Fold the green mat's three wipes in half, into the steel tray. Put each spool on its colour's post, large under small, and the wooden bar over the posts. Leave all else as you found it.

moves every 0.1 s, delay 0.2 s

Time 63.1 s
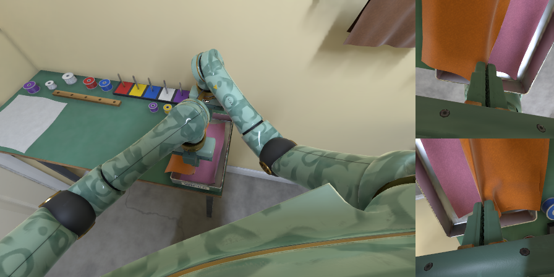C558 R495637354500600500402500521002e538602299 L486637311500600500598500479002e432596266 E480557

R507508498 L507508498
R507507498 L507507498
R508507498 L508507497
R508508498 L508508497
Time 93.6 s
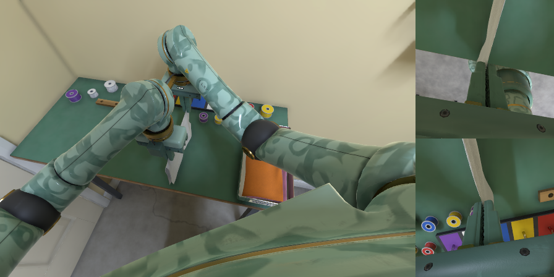C557 R477621352500600500402500521002e525592306 L468621309500600500598500479002e415591266 E480557

B474456500
B474457500
B476460500
B478463500
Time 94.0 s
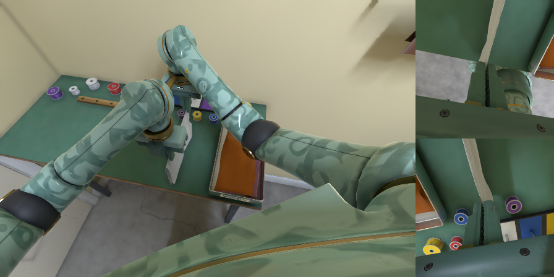C558 R477621352500600500402500521002e526592305 L468621309500600500598500479002e415591266 E480557

B479465500
B481469500
B483472500
B486476500
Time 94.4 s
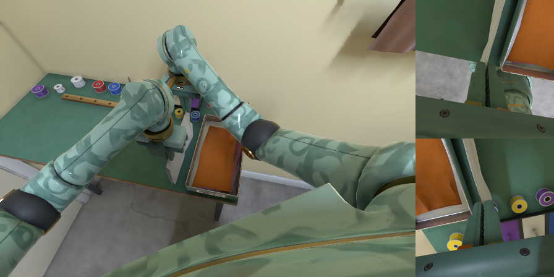C558 R477621352500600500402500521002e524592306 L468621309500600500598500479002e414591267 E480557

B489481500
B491485500
B493490500
B496494500
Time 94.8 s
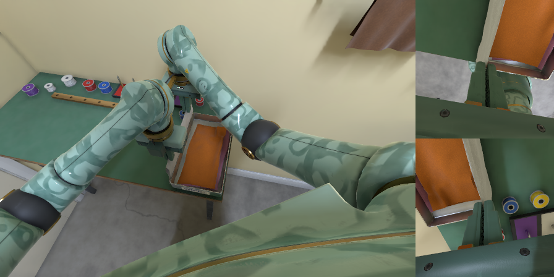C558 R477621352500600500402500521002e525592306 L468621309500600500598500479002e414591266 E480557

hold
hold
hold
hold
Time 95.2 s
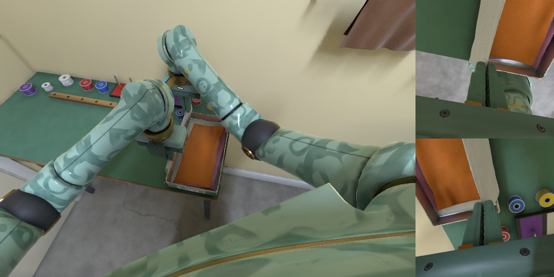C558 R477621352500600500402500521002e526592305 L468621309500600500598500479002e416591266 E480557

hold
hold
hold
R501500500 L501500500
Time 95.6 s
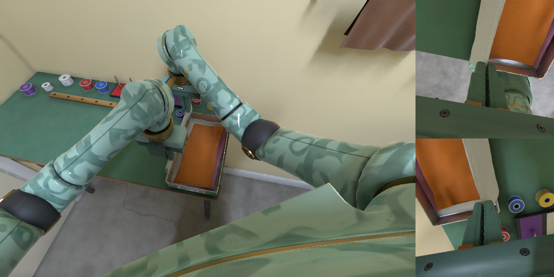C557 R477621352500600500402500521002e526592306 L468621309500600500598500479002e415591266 E480557

R502501500 L502501500e499498502
R503502500 L503502500e498497502
R504502500 L503503500e499497502
R505503500 L505503499e501498502
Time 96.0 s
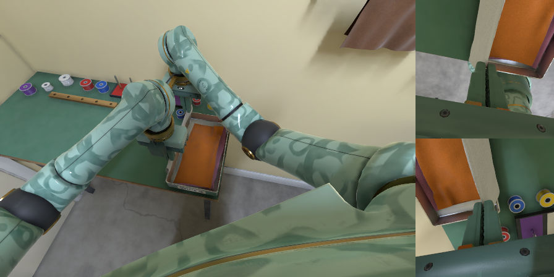C558 R478621352500600500402500521002e526593305 L469621309500600500598500479002e415590267 E480557

R506504500 L506504500e502498502
R507505500 L506504500e503499502
R507505500 L507505500e503499502
R508506501 L508506500e504499503
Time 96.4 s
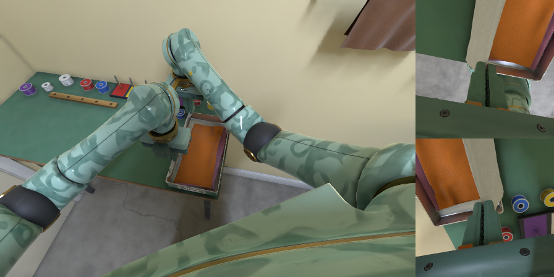C558 R480623352500600500402500521002e527594305 L470623310500600500598500479002e416590268 E480557

R509506501 L509506501e505499503
R509507500 L509506500e505500502
R509506500 L509506500e505500502
R508506500 L508507499
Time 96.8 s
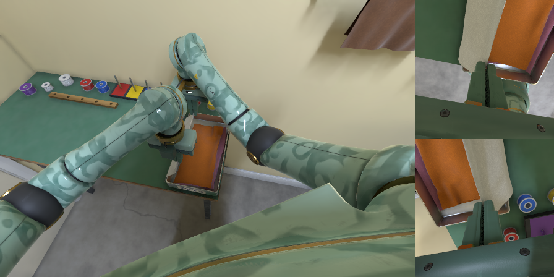C558 R483626353500600500402500521002e529596303 L474625310500600500598500479002e417589269 E480557

R508507499 L508507498
R508508498 L508508498
R508507498 L508507498
R508507498 L508507498
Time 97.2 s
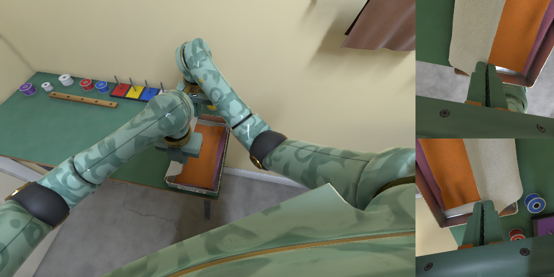C558 R487629352500600500402500521002e532599301 L478629310500600500598500479002e421591269 E480557

R508507498 L508507497
R508508498 L508508497
R508508498 L508507498
R508507498 L508507498
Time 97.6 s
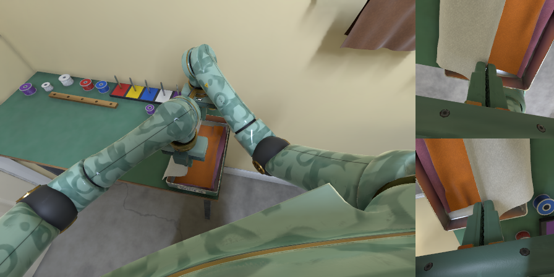C558 R490632352500600500402500521002e533601299 L481632309500600500598500479002e424592268 E480557

R508507498 L508507498
R508507498 L508508497
R508507498 L508507498
R508508498 L508507498
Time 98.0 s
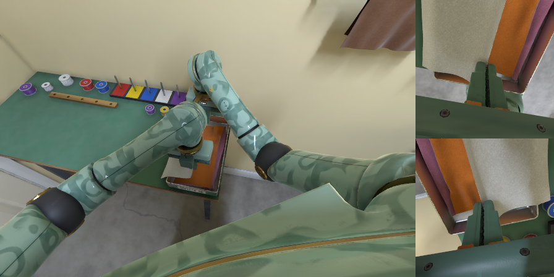C558 R493635351500600500402500521002e535603297 L484635308500600500598500479002e426594267 E480557

R508508498 L508507498
R508507498 L508508497
R508507498 L507507498
R508507498 L508507498
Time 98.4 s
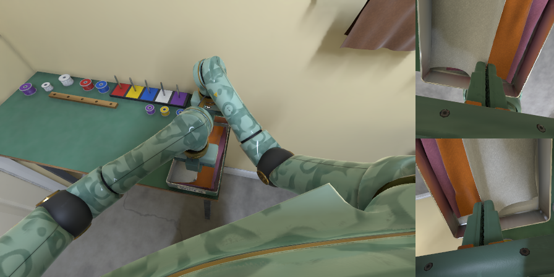C558 R497639350500600500402500521002e537605294 L488639307500600500598500479002e430595266 E480557

R508507498 L508507498
R508508498 L508507497
R508507498 L508507498
R507507498 L508507498
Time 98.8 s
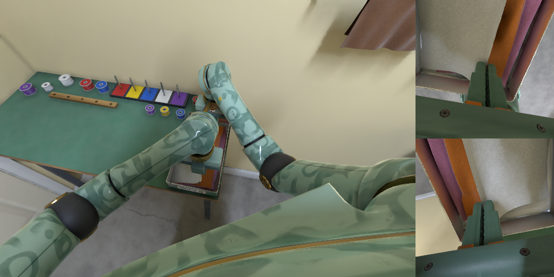C558 R500642350500600500402500521002e538607291 L491642307500600500598500479002e433597265 E480557

R507506498 L507506498e508504496
R506506498 L506506498
R506505498 L505505498
R504504499 L504504499
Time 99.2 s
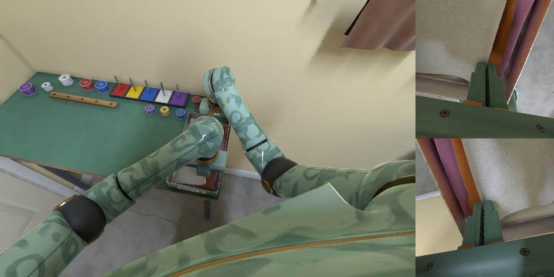C558 R503645349500600500402500521002e539608290 L494645306500600500598500479002e435598264 E480557

R504503499 L503503499
R503503499 L503503499
L503502499
hold
